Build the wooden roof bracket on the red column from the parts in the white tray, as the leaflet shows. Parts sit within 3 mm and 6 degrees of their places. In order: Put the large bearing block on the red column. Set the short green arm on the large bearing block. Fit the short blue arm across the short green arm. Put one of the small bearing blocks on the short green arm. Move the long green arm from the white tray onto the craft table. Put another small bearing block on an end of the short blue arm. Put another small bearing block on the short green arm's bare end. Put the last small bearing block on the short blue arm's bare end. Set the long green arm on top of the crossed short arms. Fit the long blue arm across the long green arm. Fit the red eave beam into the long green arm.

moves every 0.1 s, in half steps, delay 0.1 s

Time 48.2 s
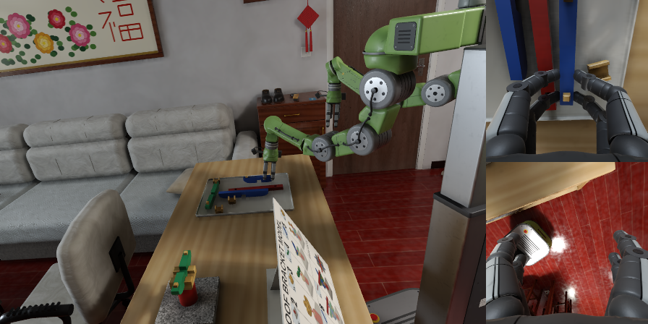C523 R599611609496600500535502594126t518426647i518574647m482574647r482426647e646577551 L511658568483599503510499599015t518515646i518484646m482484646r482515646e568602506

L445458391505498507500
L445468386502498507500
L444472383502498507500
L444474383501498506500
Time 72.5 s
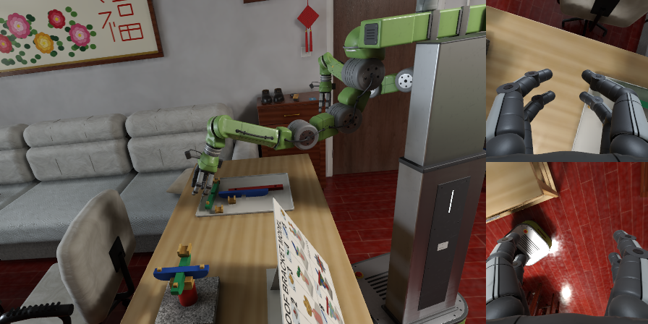C523 R605611672496600500535502594126t518426647i518574647m482574647r482426647e652577615 L444628498452588494475493597039t518527647i518472647m482474646r482527646e545591514

L503554594540440521500t500493498i500510497m500510498r500490498
L503556594546442513500t500498500i500503499m500501500r500498500
L501554592548444500500t500496499i500507499m500505499r500494499
L501552592548444487500t500502501i500496501m500496501r500504501
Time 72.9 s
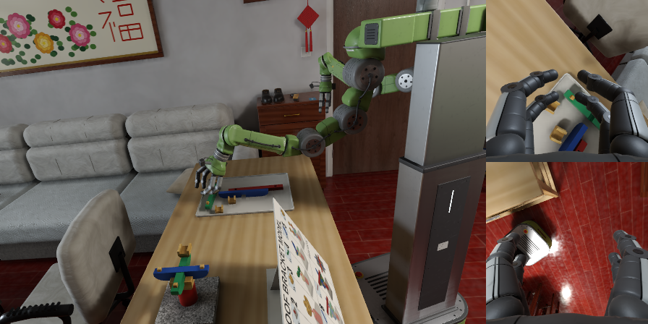C523 R605611672496600500535502594126t518426647i518574647m482574647r482426647e652577615 L444639518444583496440463571027t518522646i518479645m482480645r482521646e554603524

L500550591545444475500i500496501
L501552587539444467500r500504501
L499548573528450464500
L501542557517460468500
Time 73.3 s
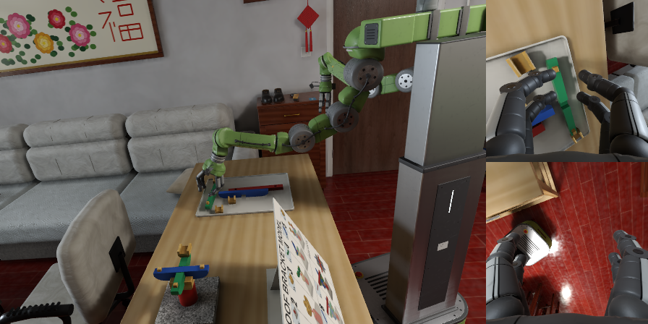C523 R605611672496600500535502594126t518426647i518574647m482574647r482426647e652577615 L443651537461592502412462529031t518523646i518477646m482477646r482524646e547600530

L502530537509472476500
L504518521504484485500
L505506507
L504500501501500498500
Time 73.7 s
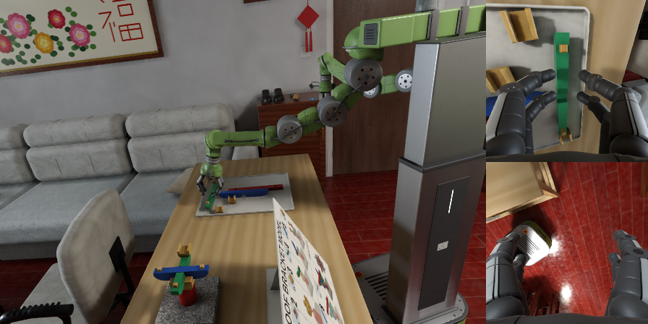C523 R605611672496600500535502594126t518426647i518574647m482574647r482426647e652577615 L444658544476597502404475510031t518523646i518476646m482477646r482524646e536591534

hold
hold
L504510498500500500500
L504522498
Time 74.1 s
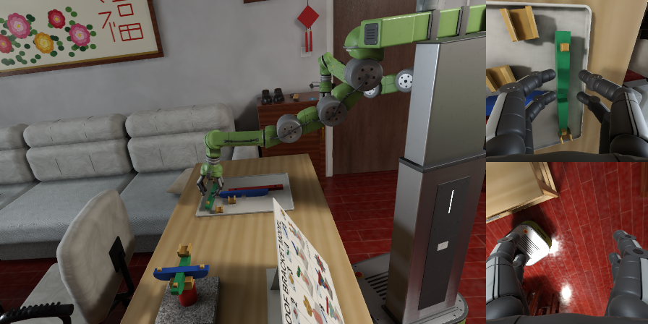C523 R605611672496600500535502594126t518426647i518574647m482574647r482426647e652577615 L444658544476597503404476511031t518523646i518476646m482477646r482524646e536590534

L503530500
L501532498
L503524500
L504516498
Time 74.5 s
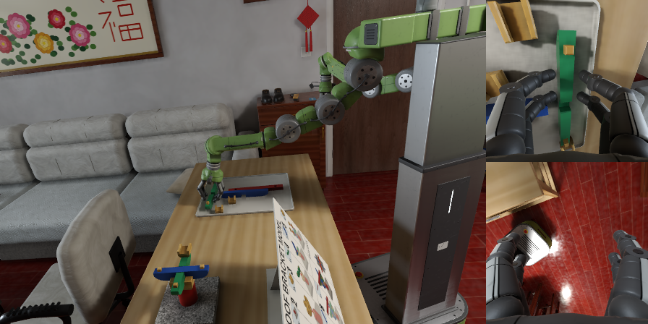C523 R605611672496600500535502594126t518426647i518574647m482574647r482426647e652577615 L444665544476597502403476511031t518523646i518476646m482476646r482524646e535590534

hold
hold
hold
hold
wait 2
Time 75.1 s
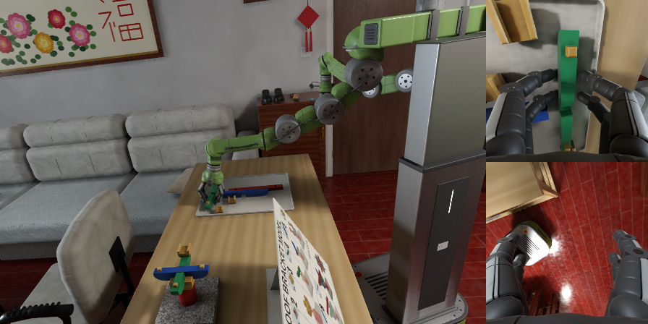C523 R605611672496600500535502594126t518426647i518574647m482574647r482426647e652577615 L444666544476597503404476511031t518523646i518476646m482476646r482524646e534590534

hold
L504496498
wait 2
Lt500495500i500504500m500504500r500495500
hold
Lt500495500i500504500m500504500
Lt500495500i500504500m500504500r500495500
Lt500495500i500504500m500504500
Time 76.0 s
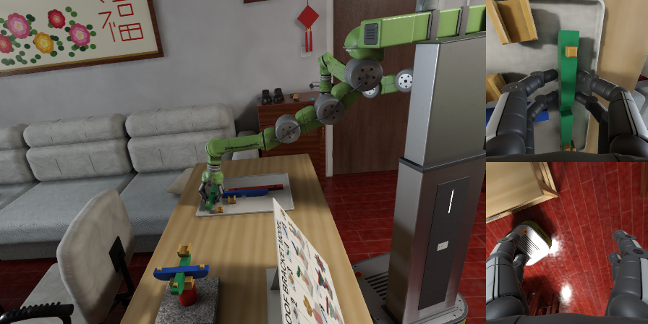C523 R605611672496600500535502594126t518426647i518574647m482574647r482426647e652577615 L444666544476597503404476511023t518518646i518480646m482480646r482519646e535590534

Lt500495500i500504500m500504500r500495500
Lt500499500i500501500m500501500r500499500
Lt500495498i500507498m500507498r500493498
L504498498t500491496i500514495m500513495r500487495
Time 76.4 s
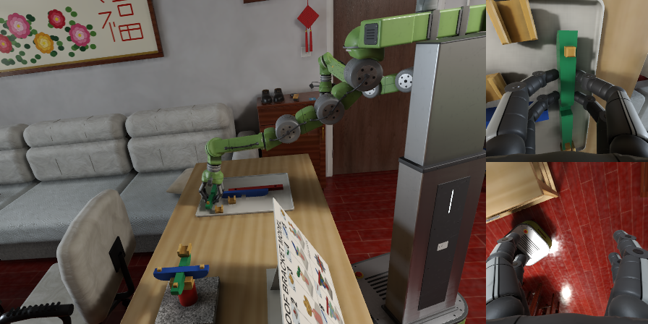C523 R605611672496600500535502594126t518426647i518574647m482574647r482426647e652577615 L444666544476597503404476511018t518516647i518481647m482482647r482517647e535590534

Lt500488495i500517493m500517493r500483493
Lr500485493
hold
L504488498
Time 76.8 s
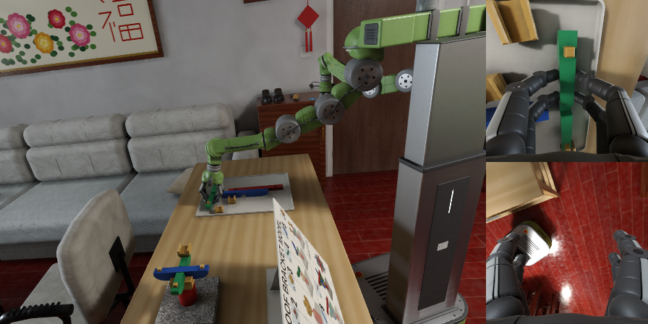C523 R605611672496600500535502594126t518426647i518574647m482574647r482426647e652577615 L444666544476597503404476511016t518514646i518483646m482483646r482515646e535590534

L504472498
L508452486500502503500
L517438462501508508500
L529442434500516513500
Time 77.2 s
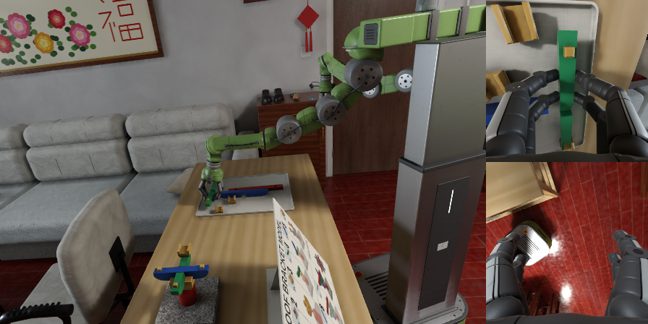C523 R605611672496600500535502594126t518426647i518574647m482574647r482426647e652577615 L444661543475597503404475511016t518514646i518483646m482483646r482515646e536592534

L537460407499524514500
L542482391497528513500
L543494386495528509500
L543500386493528505500
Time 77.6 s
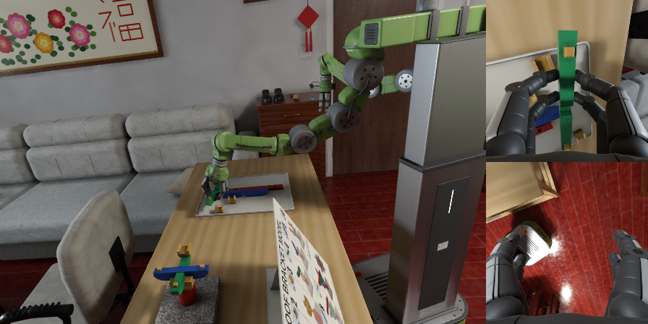C523 R605611672496600500535502594126t518426647i518574647m482574647r482426647e652577615 L450653526467594506410466526016t518514646i518483646m482483646r482515646e548601525

L542502388493528502500
L542504388494528498500
L542504388495528493500
L542510388496528489500
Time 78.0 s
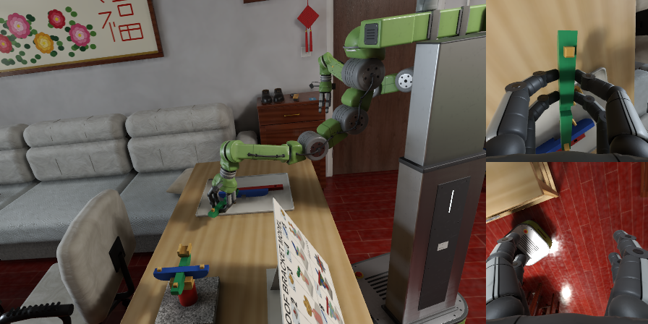C523 R605611672496600500535502594126t518426647i518574647m482574647r482426647e652577615 L459654503466594509418466545016t518514646i518483646m482483646r482515646e555604515

L540518391498526486500
L534528405501524486500
L527540427503518487500
L519542454503512490500
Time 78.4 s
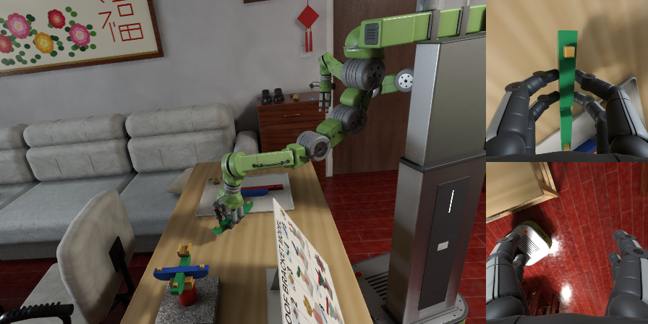C523 R605611672496600500535502594126t518426647i518574647m482574647r482426647e652577615 L467658481477596514425473561016t518514646i518483646m482483646r482515646e552599504

L509534479
L504520495
Lt500490496r500487495
hold
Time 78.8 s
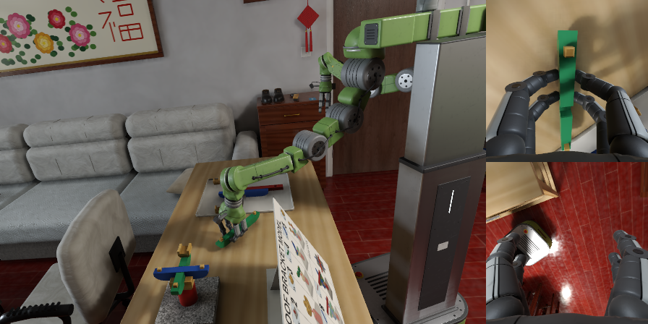C523 R605611672496600500535502594126t518426647i518574647m482574647r482426647e652577615 L469666475482597517427475564016t518514646i518483646m482483646r482515646e549597500

hold
hold
hold
hold
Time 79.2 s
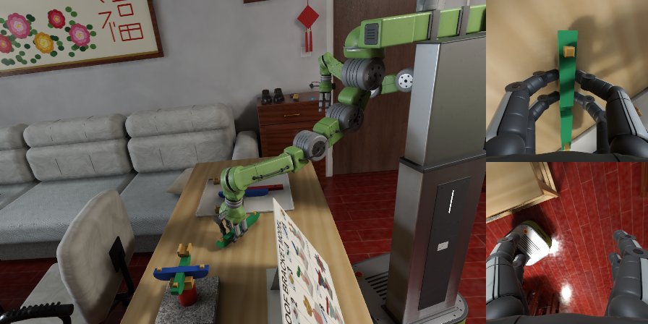C523 R605611672496600500535502594126t518426647i518574647m482574647r482426647e652577615 L469666475482597516427476564016t518514646i518483646m482483646r482515646e550597500

hold
L501498498
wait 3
L503500500
L502502501498500499500
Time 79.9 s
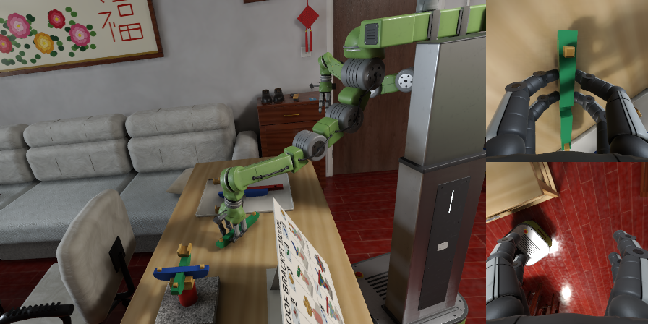C523 R605611672496600500535502594126t518426647i518574647m482574647r482426647e652577615 L469666475482597516427475564016t518514646i518483646m482483646r482515646e549597500

L502504501
L503504500
L504502501
hold
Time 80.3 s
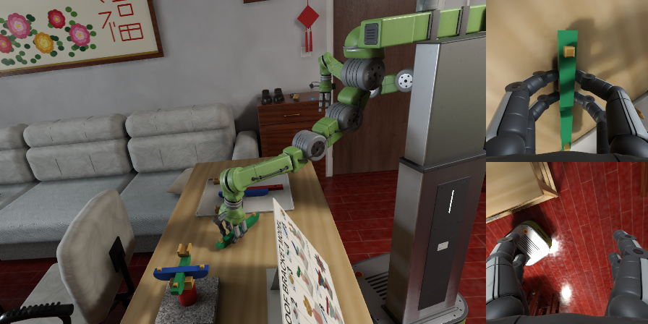C523 R605611672496600500535502594126t518426647i518574647m482574647r482426647e652577615 L469667475482597516427476564016t518514646i518483646m482483646r482515646e549597500

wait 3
Lt500492497i500513495m500512495r500490496
Lt500497499i500504499m500504499r500497499
Lt500501500i500499500m500499500r500501500
Lt500501500i500499500m500499500r500501500
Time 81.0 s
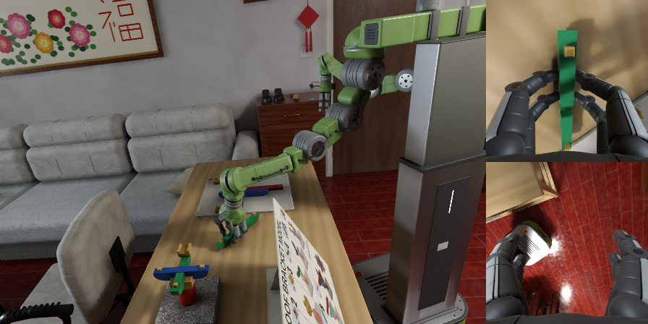C523 R605611672496600500535502594126t518426647i518574647m482574647r482426647e652577615 L469667476482597516427476564017t518515646i518482646m482483646r482516646e549597500

Lt500502500i500498500m500498500r500501500
Lt500502500i500498500m500498500r500502500
Lt500507500i500494500m500494500r500505500
Lt500512500i500489500m500489500r500511500
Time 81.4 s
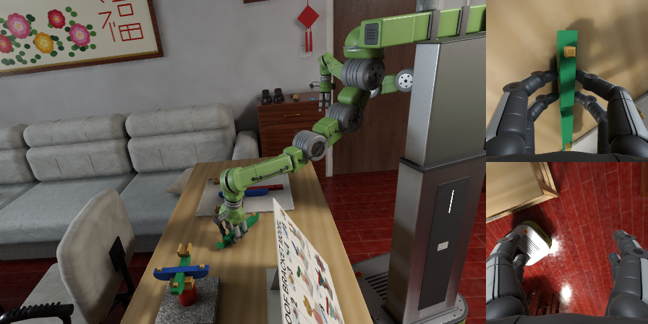C523 R605611672496600500535502594126t518426647i518574647m482574647r482426647e652577615 L469667476482597516427477564022t518518647i518479647m482480646r482518646e549597500

Lt500512500i500490500m500489500r500512500
Li500494500m500493500
hold
hold
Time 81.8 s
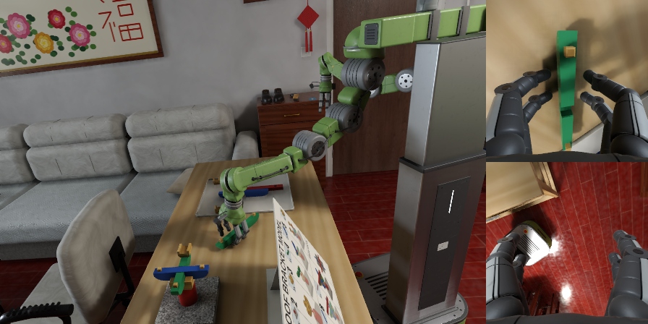C523 R605611672496600500535502594126t518426647i518574647m482574647r482426647e652577615 L469667476482597516427476564046t518531647i518469647m482469646r482530646e549597500

L501496498
L501482498
L502466504498502503500
L499452527490506515500
L494446556483510528500
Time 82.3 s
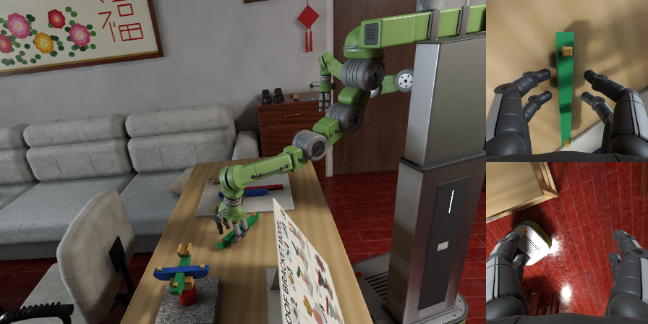C523 R605611672496600500535502594126t518426647i518574647m482574647r482426647e652577615 L469664476482597515428476565046t518531647i518469647m482469646r482531646e550597500

L489456588479514537500
L485472607476516540500
L483486616477516536500
L479492618482518529500
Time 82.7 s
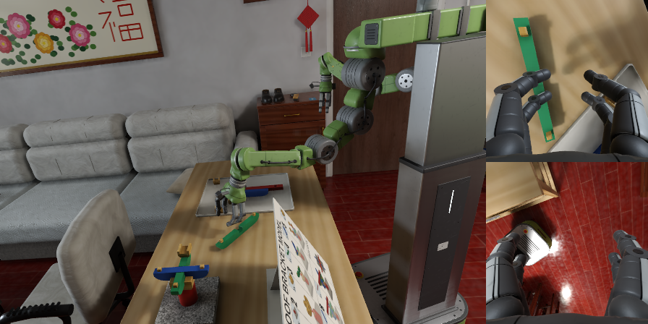C523 R605611672496600500535502594126t518426647i518574647m482574647r482426647e652577615 L465655495457590502442471576046t518531647i518469647m482469646r482531646e566610517

L479496618484518523500
L477496617485518519500
L478494615486516512500
L479494618487516507500
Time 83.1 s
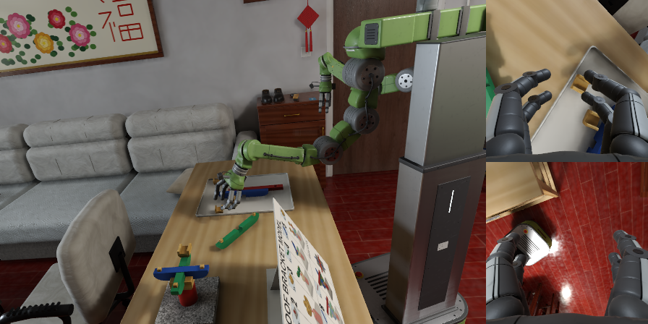C523 R605611672496600500535501594126t518426647i518574647m482574647r482426647e652577615 L460654516445584498455473585046t518531647i518469647m482469646r482531646e571614524

L479492618488518503500
L477494617486518499500
L477492617485518496500
L477494617485518496500
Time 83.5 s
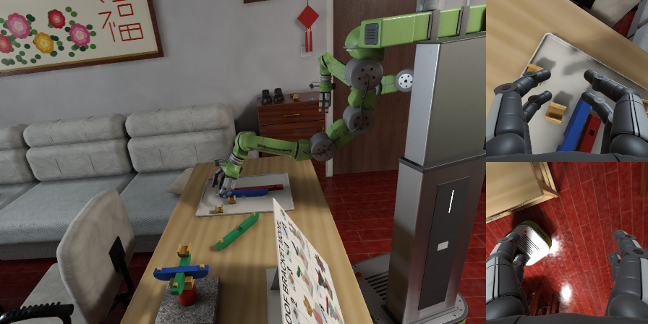C523 R605611672496600500535502594126t518426647i518574647m482574647r482426647e652577615 L455653541443582496466481592046t518531647i518469647m482469646r482531646e567612533

L478494615484520498500
L478494615486520499500
L480494616486520505500
L481496612490520510500
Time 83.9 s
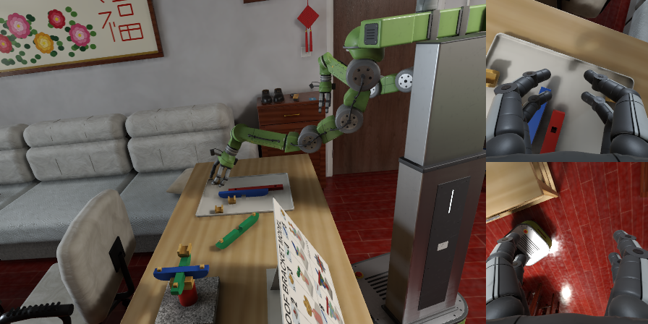C523 R605611672496600500535501594126t518426647i518574647m482574647r482426647e652577615 L450653566444583494479493598046t518531647i518469647m482469646r482531646e557606544

L484502599493518512500
L487506579495516513500
L493510551497512510500
L497512526
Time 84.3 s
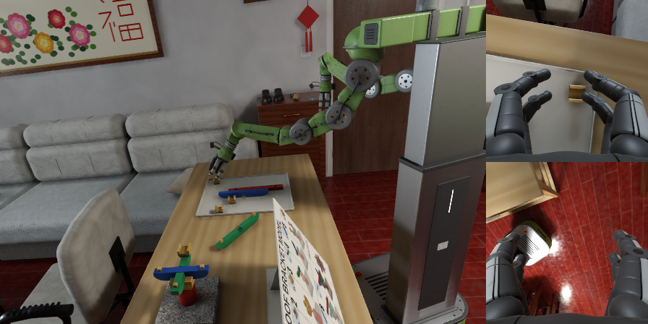C523 R605611672496600500535502594126t518426647i518574647m482574647r482426647e652577615 L445654589437578495493500600046t518531647i518469647m482469646r482531646e553601555

L500506510500502503500
L502500501
hold
hold
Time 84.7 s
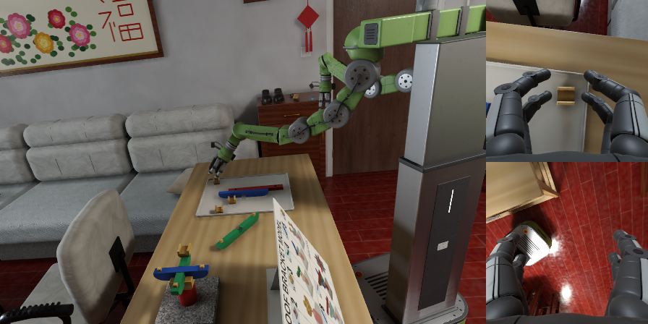C523 R605611672496600500535502594126t518426647i518574647m482574647r482426647e652577615 L444655591436576496495500600046t518531647i518469647m482469646r482531646e552601556

hold
hold
L500510497
L498524496
L500534497
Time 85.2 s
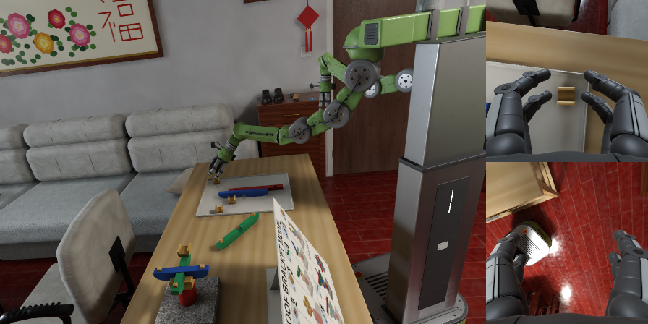C523 R605611672496600500535502594126t518426647i518574647m482574647r482426647e652577615 L444656591436576496495500600046t518531647i518469647m482469646r482531646e552601556

L501536498
L503530500
L504518498
L504506498
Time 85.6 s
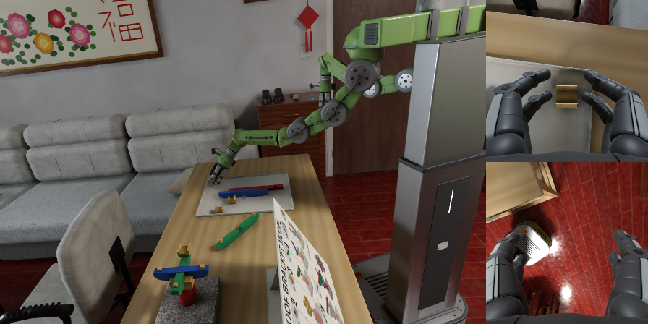C523 R605611672496600500535502594126t518426647i518574647m482574647r482426647e652577615 L443664591436576496494500600046t518531647i518469647m482469646r482531646e551601556

hold
hold
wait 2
Lt500497500i500503500m500503500r500498500
Lt500495500i500505500m500505500r500496500
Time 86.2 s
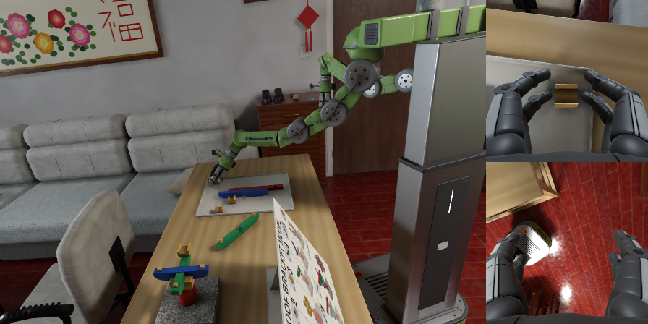C523 R605611672496600500535502594126t518426647i518574647m482574647r482426647e652577615 L444665591436576496495500600046t518531647i518469647m482469646r482531646e551601556

Lt500495500i500505500r500496500
Lt500495500i500505500m500505500r500496500
Lt500496500i500505500m500505500r500496500
Li500503500r500496500
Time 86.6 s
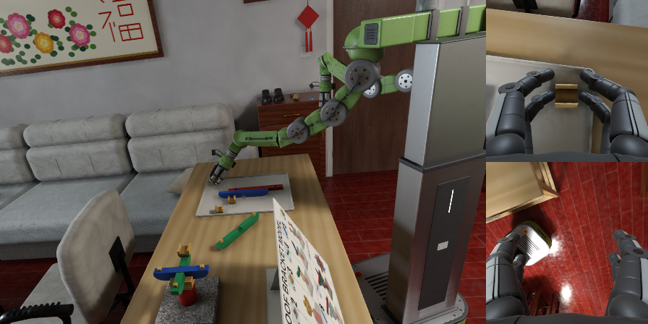C523 R605611672496600500535502594126t518426647i518574647m482574647r482426647e652577615 L444665591436576496495500600032t518524647i518476647m482476646r482526646e551601556

Lt500497499i500504499m500504499r500496499
Lt500494498i500509497m500509497r500491498
Lt500491497i500512496m500513496r500487496
L502486497t500494498i500509497m500511497r500489497
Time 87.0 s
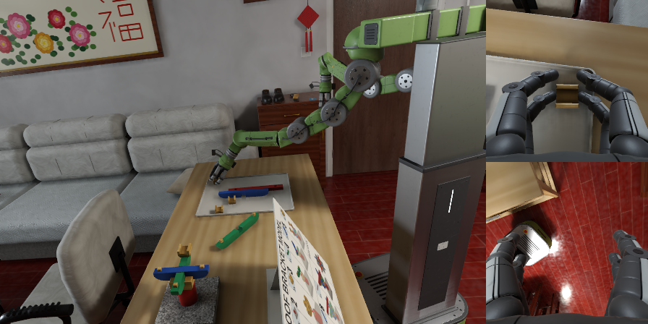C523 R605611672496600500535502594126t518426647i518574647m482574647r482426647e652577615 L444665591436576496495500600020t518519645i518483645m482478646r482524646e551601556

L502470497t500505502i500493503m500500501r500499501
L502446497
L504428498r500498501
L501424498r500497500
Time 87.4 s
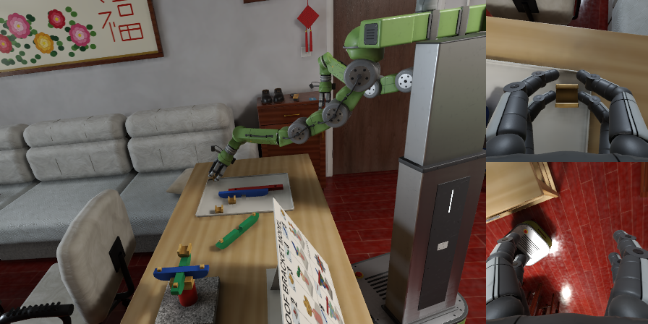C523 R605611672496600500535502594126t518426647i518574647m482574647r482426647e652577615 L444658591435576497495500600025t518521646i518480647m482476647r482524647e552601556

L501434498m500502500
L501454498m500503500r500497499
L503470500r500497499
L503486500m500504499r500496499
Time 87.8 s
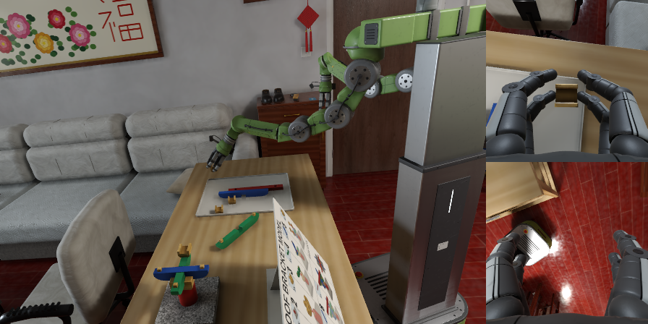C523 R605611672496600500535502594126t518426647i518574647m482574647r482426647e652577615 L444646591436576497495500600028t518522647i518478647m482476648r482523647e552599555

hold
Lr500496499
hold
Lm500504498r500496498
Lm500505498 B499500500
B498501500
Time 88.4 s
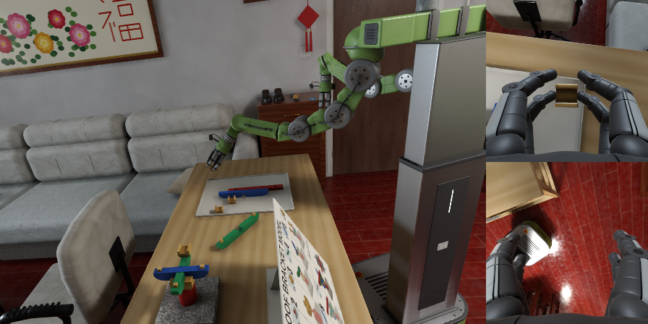C523 R605611672496600500535502594126t518426647i518574647m482574647r482426647e652577615 L444645591436576496495500600028t518522647i518478647m482476647r482523647e552599555

B496502500
Lr500495499 B495502500
Lm500505499 B493502500
B492503500
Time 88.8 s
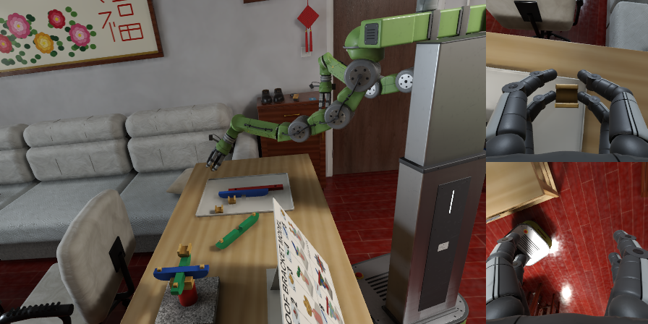C523 R605611670496600500535502594126t518426647i518574647m482574647r482426647e652577613 L443645590436576496495500600028t518522647i518478647m482477647r482523646e552599554

Lm500506499 B491503500
Lr500494499 B491504500
B491504500
Lm500506498 B490504500
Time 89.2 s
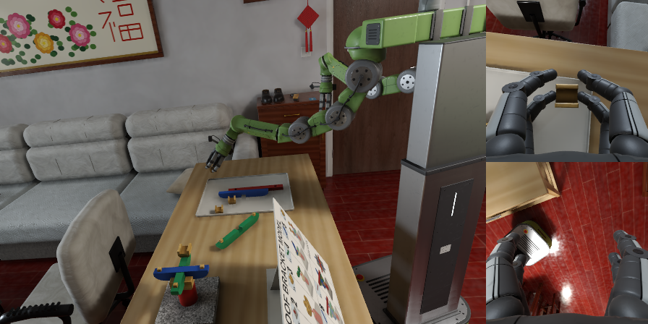C523 R605611666496600500535502594126t518426647i518574647m482574647r482426647e651577609 L443645585436576496495500600028t518522647i518478647m482477647r482523647e552599550

B490503500
Lr500493498 B491503500
B492503500
L504496498m500506498 B492503500
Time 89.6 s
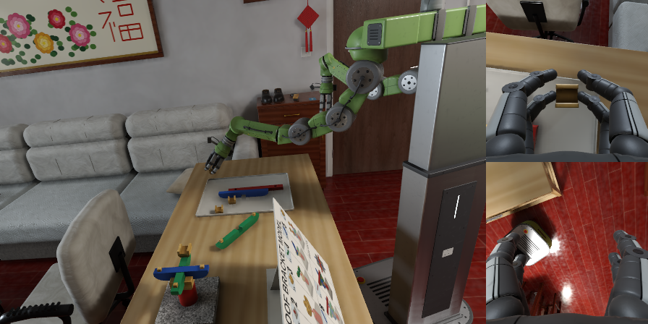C523 R604611662496600500535501594126t518426647i518574647m482574647r482426647e651577605 L443645581436576496495500600028t518522647i518478647m482477647r482523647e551599546

B493503500
Lm500507498 B494502500
Lr500493498 B496502500
hold
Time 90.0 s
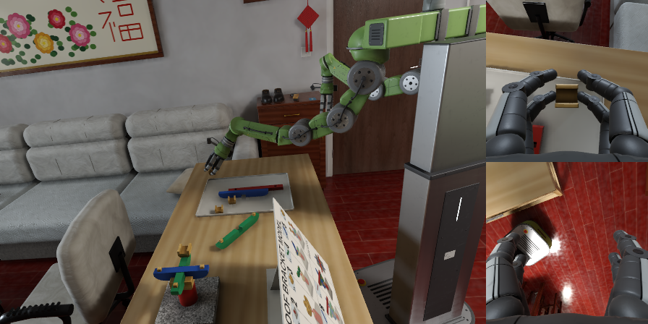C523 R604611659496600500535502594126t518426647i518574647m482574647r482426647e651577602 L442645578436576496495500600028t518522647i518478647m482477646r482523647e551599543

Lr500492498 B499500500
B499500500
Lm500508499 B497501500
B496502500
